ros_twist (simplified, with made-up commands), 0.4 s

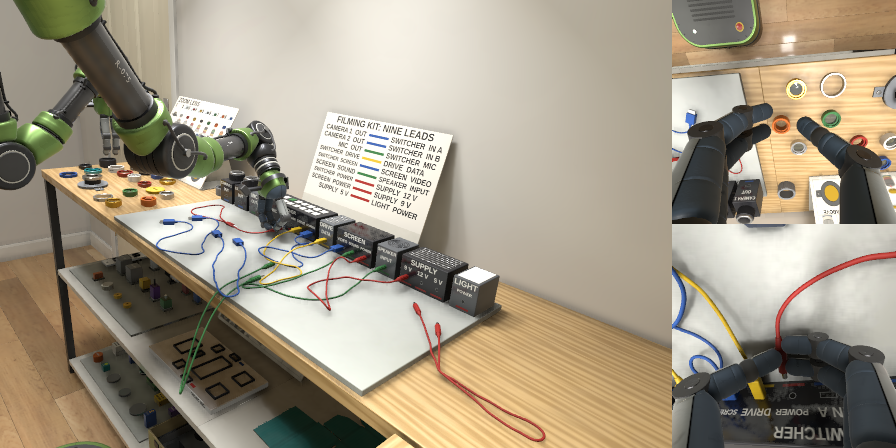R 600 -71 27, 3 -13 -99, 10 99 -12, 1, tips 0 -11 128, 12 7 131, -12 8 130. L 371 371 176, 0 0 -100, 18 98 0, 24, tips 0 21 146, 12 -19 147, -12 -20 147. Base. Camera -102 -966 447, 68 66 -33, 71 -70 7

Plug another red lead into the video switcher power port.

right_twist: {linear: {x: 0.025, y: 0.004, z: 0.002}, angular: {x: 0.01, y: -0.01, z: 0.00}}
right_gripper: {position: 0.000}
right_thumb: {thumb_x: 0.000, thumb_y: 0.000, thumb_z: 0.000}
right_index: {index_x: 0.000, index_y: 0.000, index_z: 0.000}
right_middle: {middle_x: 0.000, middle_y: 0.000, middle_z: 0.000}
left_twist: {linear: {x: 0.000, y: 0.000, z: 0.000}, angular: {x: 0.00, y: 0.00, z: 0.00}}
left_gripper: {position: 0.024}
left_thumb: {thumb_x: 0.000, thumb_y: 0.000, thumb_z: 0.000}
left_index: {index_x: 0.000, index_y: 0.000, index_z: 0.000}
left_middle: {middle_x: 0.000, middle_y: 0.000, middle_z: 0.000}
cmd_vel: {linear: {x: 0.000, y: 0.000}, angular: {z: 0.000}}
